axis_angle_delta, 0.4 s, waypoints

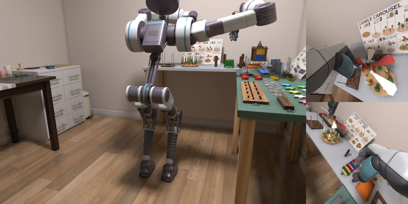R 553 -519 1058, 0 0 -100, 91 42 0, 24, tips 21 36 153, 34 80 154, 9 80 154. L 704 -89 1042, 3 7 -100, -82 -57 -6, 0, tips 22 -43 153, 24 -70 156, 9 -56 78. Base. Camera -1492 -495 1032, 91 32 -26, 33 -94 -2

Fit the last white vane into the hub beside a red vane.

right position: 0.0 0.0 0.0; gripper: 2.5; thumb: 0.0 0.0 0.0; index: 0.0 0.1 0.0; middle: 0.0 0.1 0.0
left position: -0.1 0.0 -0.4; rotation: -0.69 -0.59 -0.42 1.2; thumb: 0.2 -1.1 -0.3; index: 0.1 1.2 -0.4; middle: 0.0 0.0 0.0
base: 0.0 0.0 0.0
